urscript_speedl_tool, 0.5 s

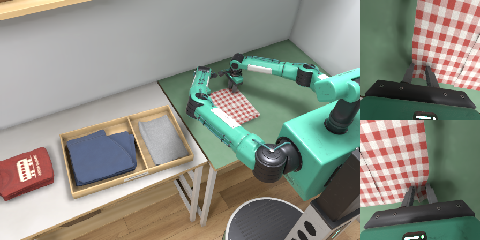R 344 1372 1406, 0 100 1, -48 -1 88, 31. L 154 1372 1307, 0 100 1, 47 1 -88, 31. Base. Camera 2166, 2 76 64, 100 -3 0

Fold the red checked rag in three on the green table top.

speedl(in_tool([0.000, -0.009, 0.000, 0.00, 0.00, 0.00]), a=5) # right
rq_move(211) # right
speedl(in_tool([-0.001, 0.010, 0.000, 0.00, -0.01, 0.00]), a=5) # left
rq_move(214) # left
set_base([0.001, 0.000, 0.000])
